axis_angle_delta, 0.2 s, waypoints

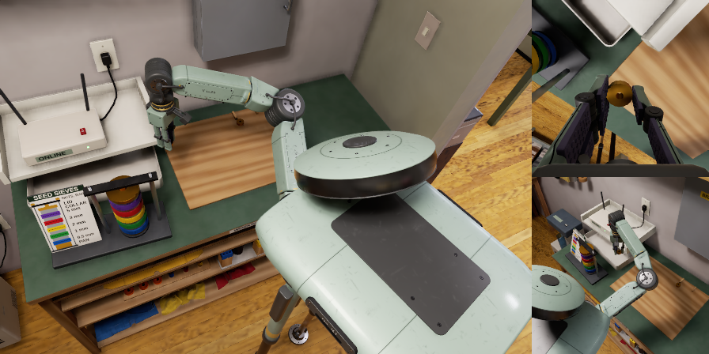R 699 103 1045, 0 0 -100, 45 -89 0, 27. Base. Camera -50 462 1975, 40 -44 -80, -64 -76 11

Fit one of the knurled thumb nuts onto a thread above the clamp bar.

position: -0.8 5.4 2.0; rotation: 0.00 0.00 1.00 6.0; gripper: 1.9
base: 0.0 0.0 0.0
